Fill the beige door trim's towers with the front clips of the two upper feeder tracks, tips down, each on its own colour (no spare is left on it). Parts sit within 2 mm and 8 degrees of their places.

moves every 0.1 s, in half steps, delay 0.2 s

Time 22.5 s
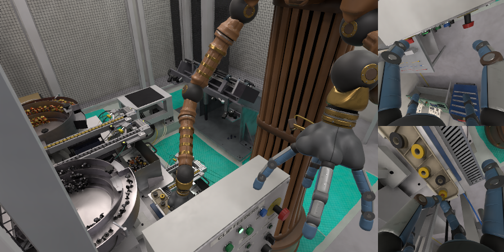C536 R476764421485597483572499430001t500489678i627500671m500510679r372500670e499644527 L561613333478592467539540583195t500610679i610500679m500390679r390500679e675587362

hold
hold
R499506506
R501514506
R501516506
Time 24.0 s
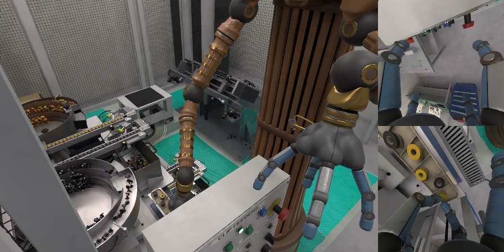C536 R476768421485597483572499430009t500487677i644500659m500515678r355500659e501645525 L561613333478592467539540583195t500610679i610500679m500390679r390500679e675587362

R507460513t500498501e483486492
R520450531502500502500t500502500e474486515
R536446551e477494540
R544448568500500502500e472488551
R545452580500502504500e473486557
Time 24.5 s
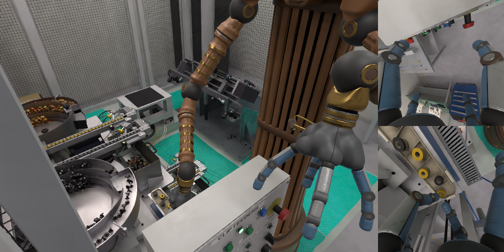C536 R478760424484597483572500430015t500482679i645500658m500517679r354500657e497644532 L561613333478592467539540583195t500610679i610500679m500390679r390500679e675587362

R528456584499502510500e482492562
R510458586496502518500e490496565
R490456585495504526500
R474458585496506530500
R460460582498506534500
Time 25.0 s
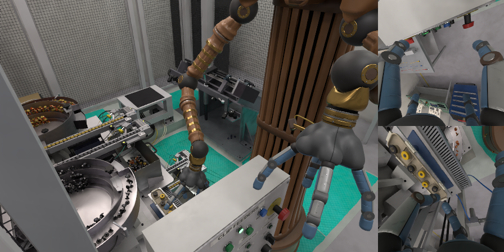C536 R487745446473594480570505429013t500484679i645500657m500517679r354500657e493643563 L561613333477592467539540583195t500610679i610500679m500390679r390500679e675587362

R452462579502508536500
R446464578506508535500
R444462578508510531500
R442460578511510524500
R440458579514510514500
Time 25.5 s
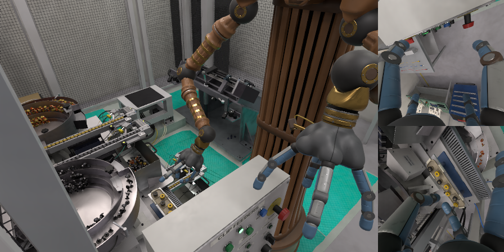C536 R476734465447582481562523425013t500484679i645500657m500517679r354500657e491639576 L561613333478592467539540583195t500610679i610500679m500390679r390500679e675587362

R436456581515510508500
R436456579514510504500
R436458579514510502500
R436458581514510500500e481466526
R438456579511508493500
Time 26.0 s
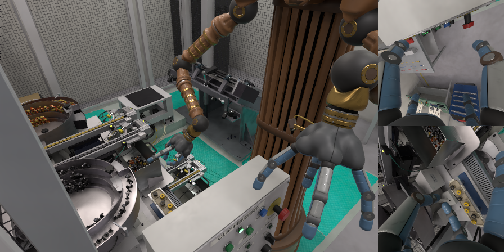C536 R459722487436577495552539424013t500484679i645500657m500517679r354500657e485629588 L561613333478592467539540583195t500610679i610500679m500390679r390500679e675587362

R436456581506506487500
R436456579501504478500
R438458579496504469500
R438460577490502465500
R441460573486500464500
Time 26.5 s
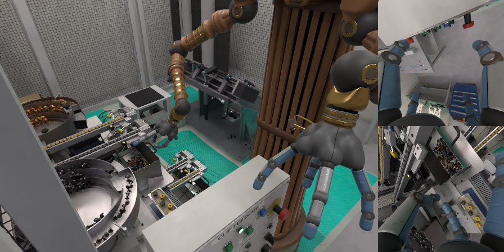C536 R442710509444583505551539424013t500484679i646500657m500517679r354500657e481613606 L561613333478592467539540583195t500610679i610500679m500390679r390500679e675587362

R441462573482498468500
R438464577480498469500
R436474581481498474500e485428520
R434492579486498480500e481446504
R444514562491498489500e481482488
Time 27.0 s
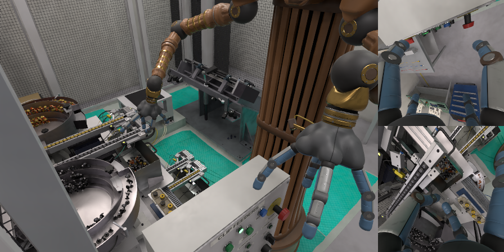C536 R425698531475596492560509420013t500484679i646500657m500517679r354500657e484586628 L561613333478592467539540583195t500610679i610500679m500390679r390500679e675587362

R465534538
R484534518498500500500
R495518507
hold
hold
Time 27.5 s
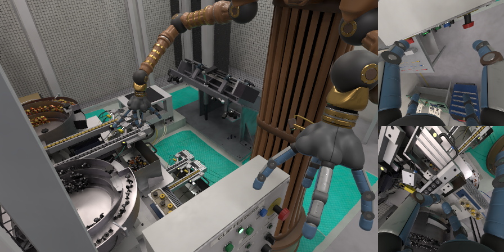C536 R415703541482597486561500421013t500484679i646500657m500517679r354500657e485586629 L561613333478592467539540583195t500610679i610500679m500390679r390500679e675587362

hold
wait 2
R500504502
hold
hold
R500502504
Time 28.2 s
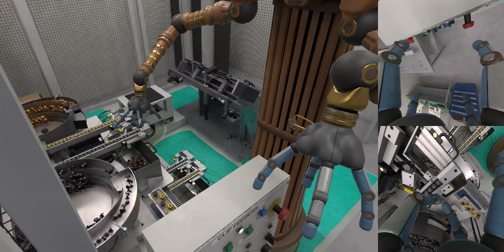C536 R415703541482597486561500421013t500484679i646500657m500517679r354500657e485586629 L561613333478592467539540583195t500610679i610500679m500390679r390500679e675587362

hold
R497504506
R494512515
R489522525
R486532531
R486536529
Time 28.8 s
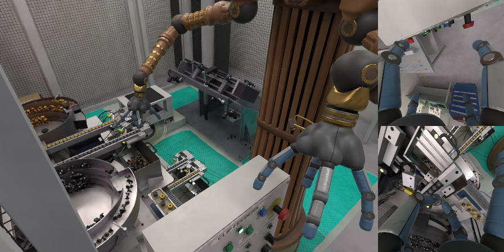C536 R413705544482597486561500421013t500484679i646500657m500517679r354500657e485587629 L561613333478592467539540583195t500610679i610500679m500390679r390500679e675587362

R491538521500502498500
R497538512
R499532506
R500522504500500502500
R500512504
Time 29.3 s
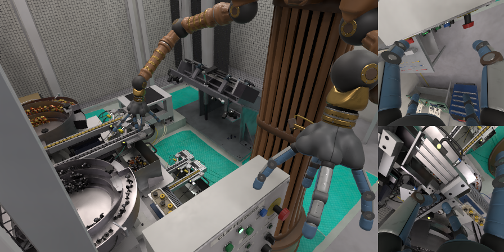C536 R411714548483598486560499420013t500484679i646500657m500517679r354500657e485591628 L561613333478592467539540583195t500610679i610500679m500390679r390500679e675587362

R502510504
Rt500504501m500496501
hold
Rt500504500m501496500
Rt500505500m501495500
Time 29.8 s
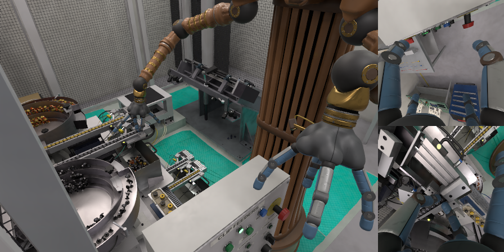C536 R411715548482597486560500420005t500488679i646500657m499513679r354500657e486592627 L561613333478592467539540583195t500610679i610500679m500390679r390500679e675587362

Rm501495500
Rt500500499m501498499
Rt500503497i497500503m501494496r504500503
Rt500506495i494500505m501490493r507500506
R500506504t500507496i492500506m501489493r508500506
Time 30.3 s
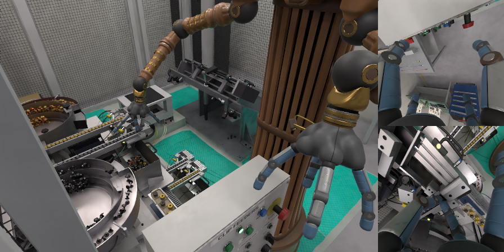C536 R411715548482597486560500420001t500490679i645500658m499510679r354500657e486592627 L561613333478592467539540583195t500610679i610500679m500390679r390500679e675587362

R500500504i492500506r508500506
R500492504i492500506r508500506
R500482504t500506496i492500505m500491494r508500505
R502476504t500504498i492500505m500495497r508500505e476484483
R502474504t500503498i493500504m500496497r508500505
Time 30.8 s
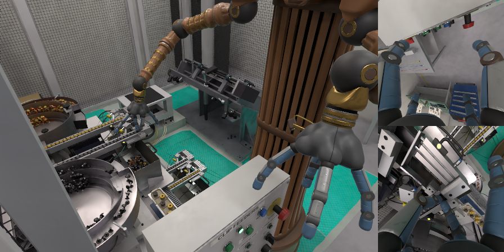C536 R411713548482597486560500420001t500490678i633500667m500510678r367500668e486591628 L561613333478592467539540583195t500610679i610500679m500390679r390500679e675587362

R500472502i496500503r505500503
R500472504r502500501
R502482502i500500501r499500500
hold
Ri501500499r498500499
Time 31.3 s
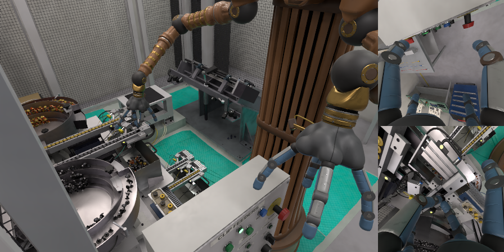C536 R411706548482597486560500420002t500490678i627500671m500511678r374500672e486586630 L561613333478592467539540583195t500610679i610500679m500390679r390500679e675587362

R500502504
hold
R506492497
R514474484
R528466467498498500500
R545468447
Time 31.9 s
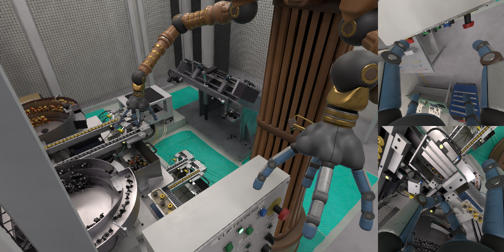C536 R412705547482597486560500420002t500490678i628500671m500511678r372500671e486586630 L561613333478592467539540583195t500610679i610500679m500390679r390500679e675587362

R556484432504498500500
R562506423509498505500e451522438
R562526421515498512500t500504498i498500501m500494497r502500501e445538419
R557536426520498517500t500505498i496500503m500492496r505500503
R554540434526498521500t500506497i494500504m500491495r507500504
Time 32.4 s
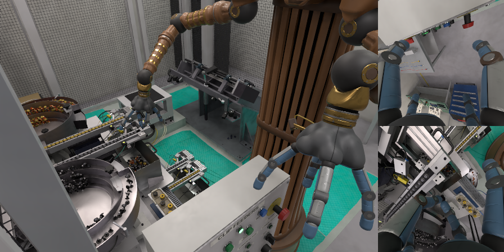C536 R424698531480597489561503421002t500490678i628500670m500511678r372500671e482585627 L561613333478592467539540583195t500610679i610500679m500390679r390500679e675587362

R550540439527498523500i493500504m500490494r508500504
R549540441530498522500t500507496i494500503m500489494r506500503
R549540443530496522500i495500502r505500502
R550540439527496523500i496500502
R554544436527496523500
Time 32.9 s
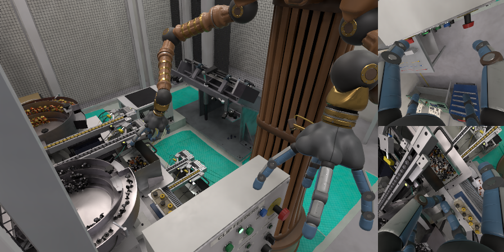C536 R439709511461591513559536428001t500490678i619500675m500511678r381500676e469602597 L561613333478592467539540583195t500610679i610500679m500390679r390500679e675587362

R558548432524496519500
R561548429516496514500
R561548429509496509500t500506497i499500500m500491495r501500501
R559548430504496502500t500503498i501500499m500495497r499500500
R559546430496494498500i505500497r495500498
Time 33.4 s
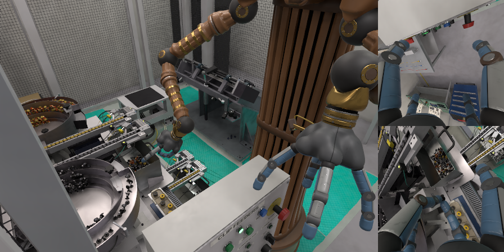C536 R452719494446579527554558439001t500490678i616500677m500511678r384500676e469616568 L561613333478592467539540583195t500610679i610500679m500390679r390500679e675587362

R557546430489494491500i508500496r493500496
R554544434484496486500t500504498m500494497e523528446
R550540439478496479500t500505497i502500500m500493496r498500499
R543536445473494475500t500506497i497500502m500492495r503500502
R538532448471496474500t500506496i494500503m500490494r505500503
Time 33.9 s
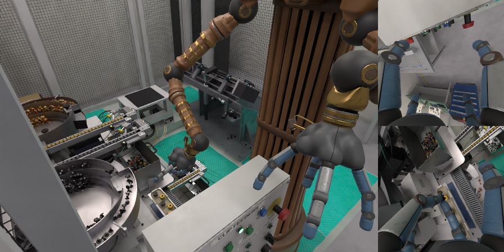C536 R468732473448583522558553438001t500490678i622500674m500511678r378500674e476628550 L561613333478592467539540583195t500610679i610500679m500390679r390500679e675587362

R532534449471496474500t500507496i496500502m500489494r505500502
R525536447471496472500i496500501r504500502
R513542441473498473500i497500501
R502550432475498475500
R490552428478498481500
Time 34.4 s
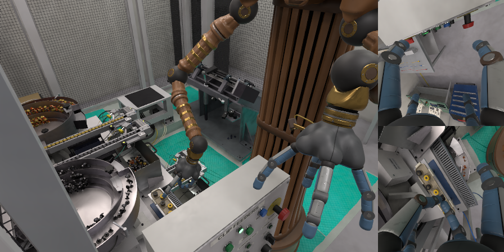C536 R479742456469595499569522431001t500490678i618500676m500511678r383500676e481633553 L561613333478592467539540583195t500610679i610500679m500390679r390500679e675587362

R478552431483498488500
R473544442489498493500
R475532459
R479518475
hold
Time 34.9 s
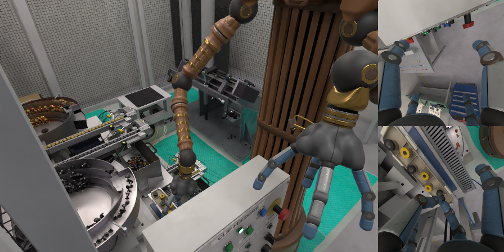C536 R477758435485598485572500430001t500490678i616500677m500511679r384500677e487638540 L561613333478592467539540583195t500610679i610500679m500390679r390500679e675587362

Rt500506497m500491495r501500500
Rt500505497m500492495
Rt500503498i503500499m500496497r497500499
Ri507500497r492500496
Rt500503499i508500496r491500496
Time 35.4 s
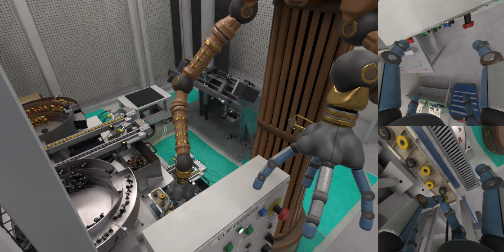C536 R475759433485597484572500430001t500490678i616500677m500511679r385500677e487638538 L561613333478592467539540583195t500610679i610500679m500390679r390500679e675587362

Ri507500496r492500496
Ri506500497r495500497
hold
R500500504
Ri501500499r498500499
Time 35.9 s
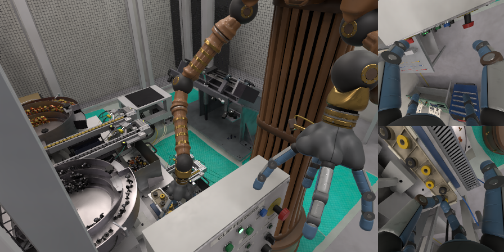C536 R475759433485597483572499430001t500490679i627500672m500511678r374500672e487638539 L561613333478592467539540583195t500610679i610500679m500390679r390500679e675587362

hold
R497506506
R495514505
R498514504
R500510504e505494458
R501506506
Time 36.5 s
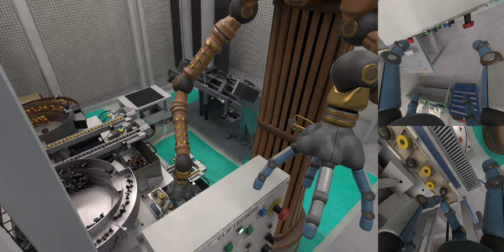C536 R474760433485597483572499430001t500490679i628500670m500511678r372500671e488638538 L561613333478592467539540583195t500610679i610500679m500390679r390500679e675587362

R499504506
R500504504
R502504504
R502504504
R502504504
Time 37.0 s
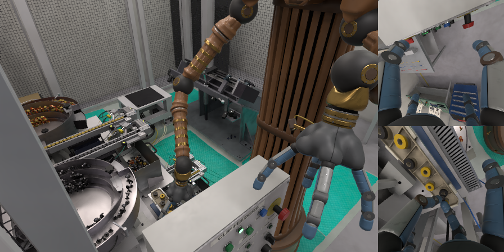C536 R474762433485597483572499430001t500490679i628500670m500511678r372500671e488638537 L561613333478592467539540583195t500610679i610500679m500390679r390500679e675587362

R502504504
R502506504
R502506504
R501506506
R499504506
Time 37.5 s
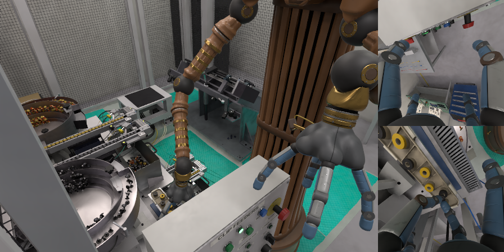C536 R474764433485597483572499430001t500490679i628500670m500511678r372500671e489638536 L561613333478592467539540583195t500610679i610500679m500390679r390500679e675587362

hold
hold
R501508506
R503516506
R503516506
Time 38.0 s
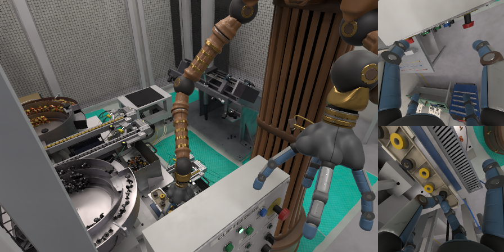C536 R474765433485597483572499430001t500490679i628500670m500511678r372500671e489639535 L561613333478592467539540583195t500610679i610500679m500390679r390500679e675587362

R501512506
R501508506
R503506506
Rt500500499i505500497m500498499r495500497
R503506504t500496500i512500492m500501500r488500491
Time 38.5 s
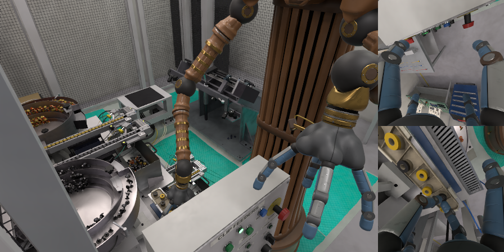C536 R474768433485597483572500430001t500491678i628500670m500511678r372500671e491639534 L561613333478592467539540583195t500610679i610500679m500390679r390500679e675587362

Rt500493501i516500488m500504501r484500488
Ri513500490m500506501r487500490
R501504506t500493502i507500494m500507502
R501500506t500493502m500507502
R501482508t500493503m500503501
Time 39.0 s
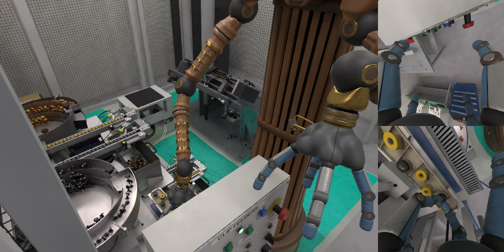C536 R474768433484597483572499430004t500488677i644500660m500512677r356500659e491640534 L561613333478592467539540583195t500610679i610500679m500390679r390500679e675587362

R507460511t500499501m500499500
R519444530t500502500
R532436552502502500500e477486542
R533432576503502504500e475484557
R525430592505502511500e478482564
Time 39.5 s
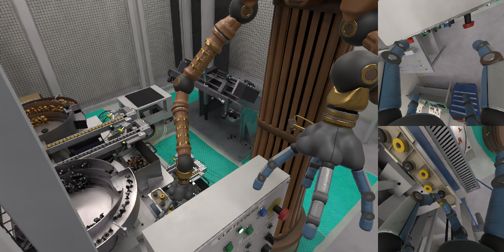C536 R476760436484597483572499430015t500482679i646500657m500517679r354500657e488639542 L561613333478592467539540583195t500610679i610500679m500390679r390500679e675587362

R503436593510504519500e480480546
R482446586515504528500e481480520
R469458575518506532500e483484494
R462464564520508533500
R461466558523508529500
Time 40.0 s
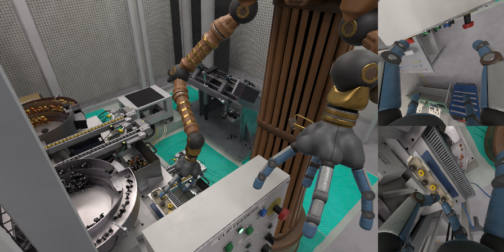C536 R479742458470595489569514429013t500484679i646500657m500516679r354500657e482633563 L561613333478592467539540583195t500610679i610500679m500390679r390500679e675587362

R459466559523508529500
R456466563525508527500
R447462568527508523500
R438454579526510515500
R431448588523512507500
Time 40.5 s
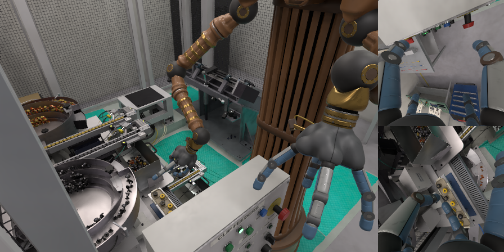C536 R466730477444582511555547431013t500484679i646500657m500516679r354500657e477628563 L561613333478592467539540583195t500610679i610500679m500390679r390500679e675587362

R426444594520512500500
R424442596517510496500
R424442596515510494500
R424442596513510492500
R424444594511510491500
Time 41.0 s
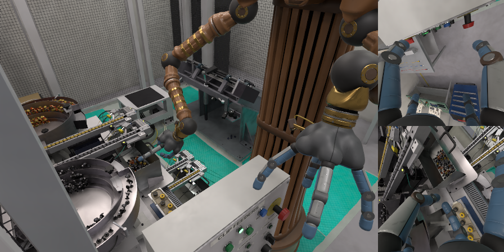C536 R447714502444577531548561437013t500484679i646500657m500516679r354500657e470614578 L561613333478592467539540583195t500610679i610500679m500390679r390500679e675587362

R424444594511510493500
R426446596511510493500e481442528
R426448598511508491500
R424454598509508491500
R424464600505508493500
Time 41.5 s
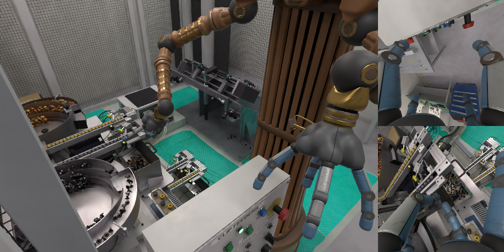C536 R428700526452577542547563439013t500484679i646500657m500516679r354500657e467600593 L561613333478592467539540583195t500610679i610500679m500390679r390500679e675587362

R423474602495506489500
R426480600484504484500
R435488591474502483500
R444496578468500484500
R451500569467498488500e529492542
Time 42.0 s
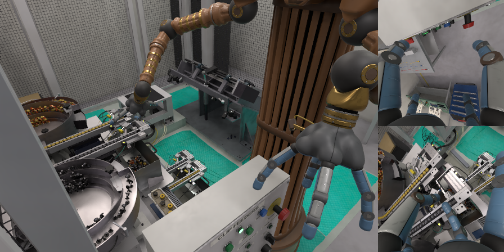C536 R408691552464582544551557435013t500484679i646500657m500516679r354500657e471586612 L561613333478592467539540583195t500610679i610500679m500390679r390500679e675587362

R456502563465496490500e524496531
R456508561463496490500
R454516561463498490500
R452528561463498491500
R448540560464496494500
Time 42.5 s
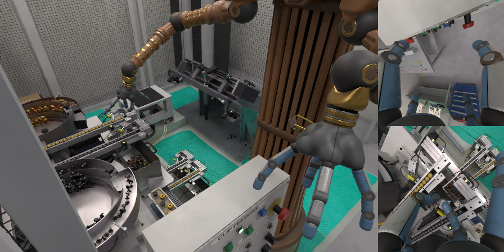C536 R393691572477596512558524422013t500484679i646500657m500516679r354500657e485584630 L561613333478592467539540583195t500610679i610500679m500390679r390500679e675587362

R449556554470498494500
R452568545480498498500
R464566528490498499500
R478552515
R491530507
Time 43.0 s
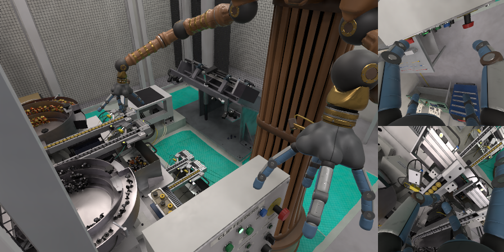C536 R380702584482598487561501420013t500484679i646500657m500516679r354500657e487595627 L561613333478592467539540583195t500610679i610500679m500390679r390500679e675587362

hold
hold
hold
hold
hold
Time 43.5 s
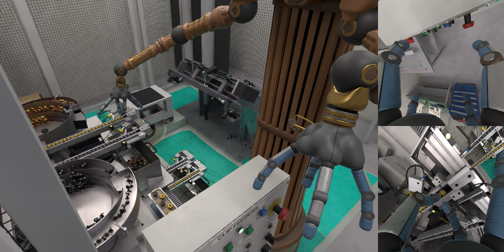C536 R377708586483598486561500421013t500484679i646500657m500516679r354500657e485599622 L561613333478592467539540583195t500610679i610500679m500390679r390500679e675587362

R500504500
R500506500
hold
hold
hold
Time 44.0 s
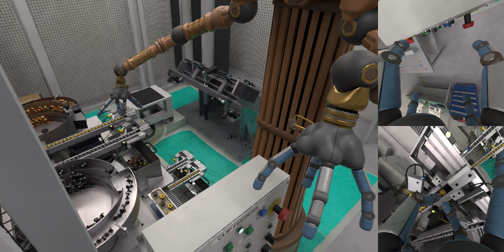C536 R377709586483598486561500421013t500484679i646500657m500516679r354500657e485600622 L561613333478592467539540583195t500610679i610500679m500390679r390500679e675587362

R501514506e479500473
R503524510498502502500
R501528508
R501528506
R502524502
R502518502
